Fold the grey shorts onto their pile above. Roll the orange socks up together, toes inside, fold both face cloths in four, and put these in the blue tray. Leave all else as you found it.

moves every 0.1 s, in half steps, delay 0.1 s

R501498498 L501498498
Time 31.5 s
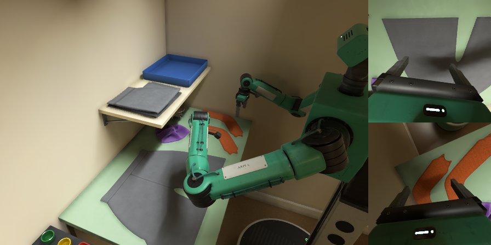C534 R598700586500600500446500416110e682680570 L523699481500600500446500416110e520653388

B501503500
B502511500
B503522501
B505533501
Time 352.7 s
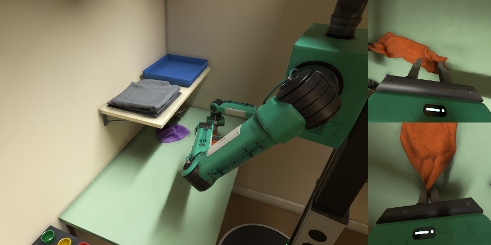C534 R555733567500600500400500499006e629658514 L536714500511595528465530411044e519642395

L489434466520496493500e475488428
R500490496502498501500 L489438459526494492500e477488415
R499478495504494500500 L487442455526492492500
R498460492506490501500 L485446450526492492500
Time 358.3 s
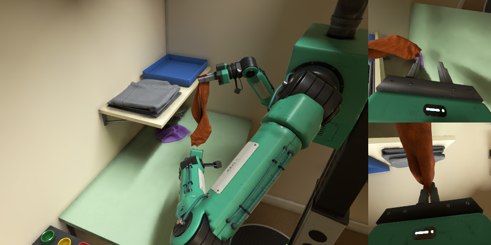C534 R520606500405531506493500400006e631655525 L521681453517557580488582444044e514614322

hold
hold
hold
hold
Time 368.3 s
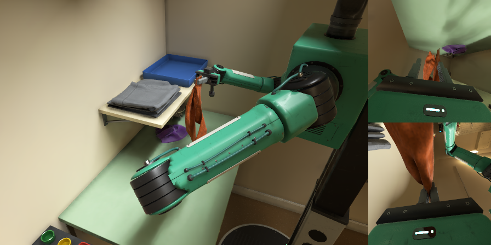C534 R518606494448483416585500447006e636638552 L520679460523555581404499528044e492596340

L500502496503516523500
L501502498503510518500
L501500498503506511500
hold
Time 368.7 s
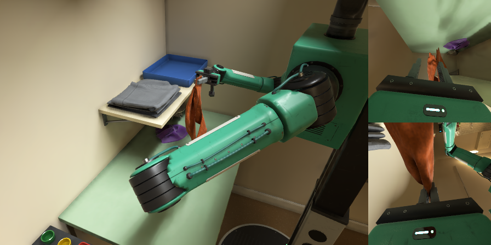C534 R518606494448483416585500447006e636638552 L520680459522556580409483537044e491595341

hold
L502500501500500500500
hold
L503498499500500500536
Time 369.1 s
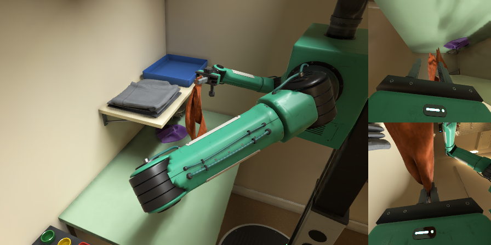C534 R518606494448483416585500447006e636638552 L519680459522556580409482538044e491595341

L502498504
L502500513502500501500
L501502526
L502504536504502500500
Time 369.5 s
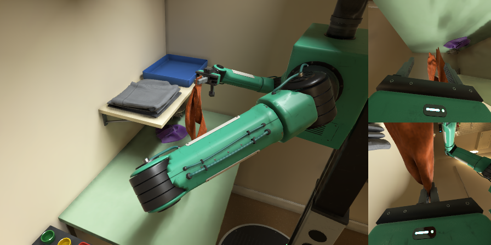C534 R518606494448483416585500447006e636638552 L519680461522555580409482538080e491595342

L502504540
L502504540503502502500
L502504540503500502500
L505506540504500500500
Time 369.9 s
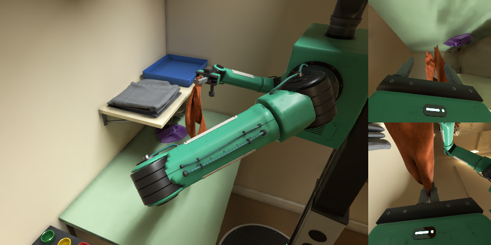C534 R518606494448483416585500447006e636638552 L519681469523553581410480539080e490599348

L508508539504500500500
L508508539504500500500
L509510540503500499500
L510512538504500498500
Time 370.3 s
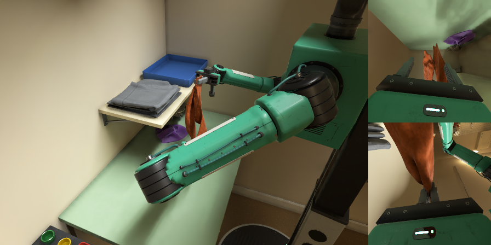C534 R518606494448483416585500447006e636638552 L520683478523551583410480538080e491605355

L511514537
L514514536501498498500
L514514536501498498500
L514514536504498498500
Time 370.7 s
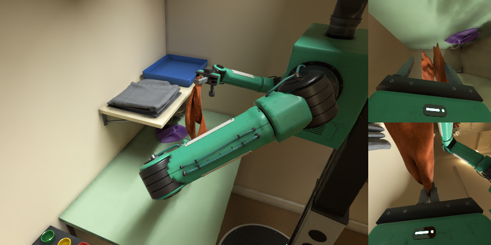C534 R518606494448483416585500447006e636638552 L523686486524549584409481537080e492611361

L513512530
L510508519501498498500
L506504510
hold
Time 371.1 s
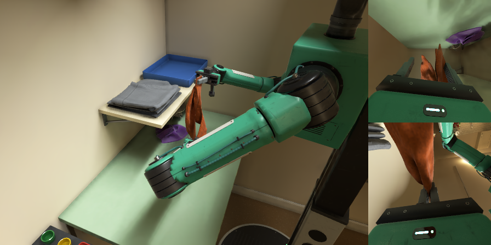C534 R518606494448483416585500447006e636638552 L525689492524548585408482536080e494616366

hold
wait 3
L502498497
L500498496
hold
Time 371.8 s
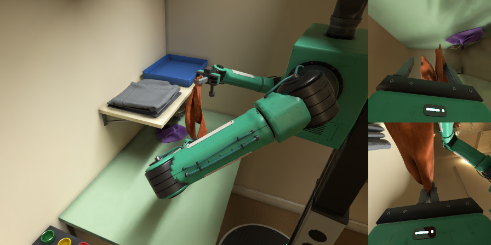C534 R518606494448483416585500447006e636638552 L525689492524548585408482536080e494617367

hold
L503500499500500500493
hold
L503498499500500500493
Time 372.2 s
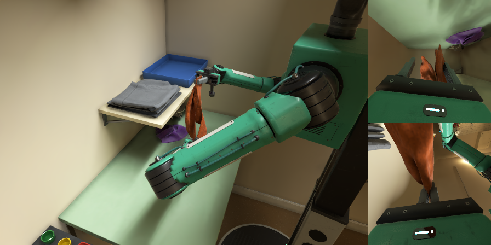C534 R518606494448483416585500447006e636638552 L525689492524548585408482536073e494616367

hold
L501498498500500500493
hold
L501498498500500500493
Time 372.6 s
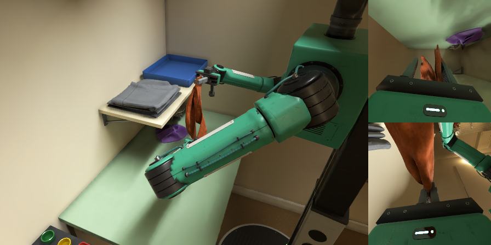C534 R518606494448483416585500447006e636638552 L525689492524548585408482536061e494616367

hold
L503498499502500501493
hold
L503498499500500500493
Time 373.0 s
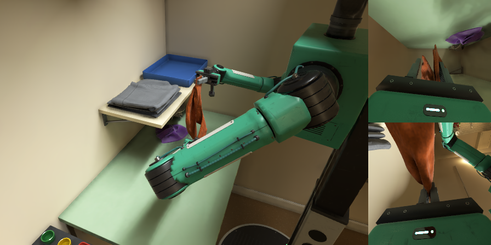C534 R518606494448483416585500447006e636638552 L525689492524547585408481536047e494617366

hold
L503498499500500500493
L501500498
L501500498500500500493
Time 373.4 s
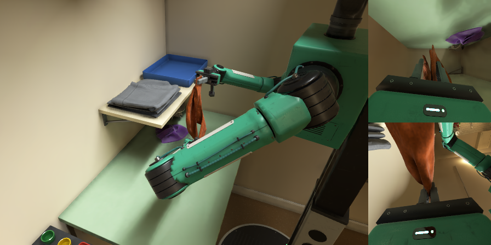C534 R518606494448483416585500447006e636638552 L525689492524547585408482536033e494617367

hold
L503498499500500500493
hold
L503498499500500500493
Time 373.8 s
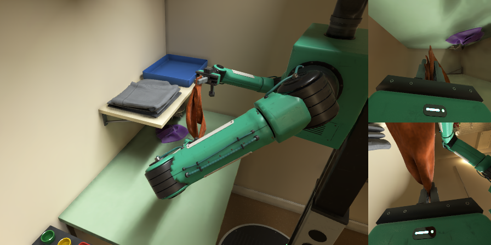C534 R518606494448483416585500447006e636638552 L525689492524548585408482536019e494617367

hold
L501498498500500500496
hold
L501498498500500500497
